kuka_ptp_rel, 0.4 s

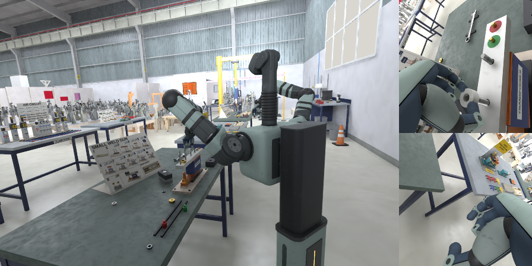R joints 159 53 44 87 75 -13 -52, 509 -409 314, 0 0 -100, 98 -20 0, 26, tips 13 13 91, 13 66 91, 5 37 62, -8 34 55. L joints 145 32 48 119 52 1 -13, 500 152 191, 0 0 -100, -100 8 0, 10, tips 15 -23 91, 15 -53 92, 5 -38 52, -8 -36 47. Torso joints 720. Base. Camera -544 706 518, 84 -50 -19, -52 -85 -6

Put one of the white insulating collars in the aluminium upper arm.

R: GRIP(25.9)
L: PTP_REL {A1 -1.24, A2 -0.49, A3 -0.67, A4 0.57, A5 -0.49, A6 1.91, A7 0.34}
L: GRIP(0.0)
